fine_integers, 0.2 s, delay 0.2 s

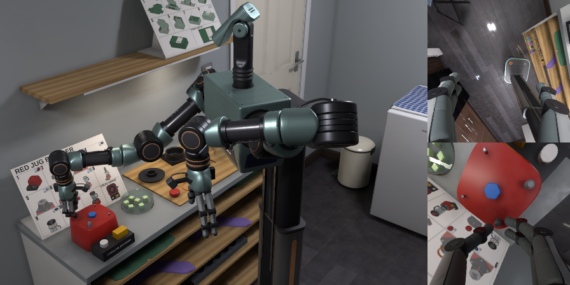R 631 -270 141, -8 -17 -98, 36 91 -19, 19, tips 0 -18 146, 12 18 146, -12 18 146. L 319 327 444, -1 0 -100, 0 -100 0, 126, tips 0 75 145, 12 -74 147, -12 -74 147. Base. Camera 611 1251 1158, -30 -83 -46, -94 35 -2
63072,-27016,14063,-5797,-30306,2844,1853,0,-1790,14621,1152,1792,14639,-1151,1755,14641,31868,32693,44404,-31404,-12,97,12610,0,7514,14545,1151,-7408,14653,-1152,-7408,14653,0,0,0

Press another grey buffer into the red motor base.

56121,-33375,15675,-3876,-30861,1701,1966,0,-1890,14521,1151,1848,14636,-1151,1779,14637,31346,32681,44524,-31409,-1,35,12610,0,7515,14544,1151,-7409,14653,-1151,-7409,14653,-34,8,1
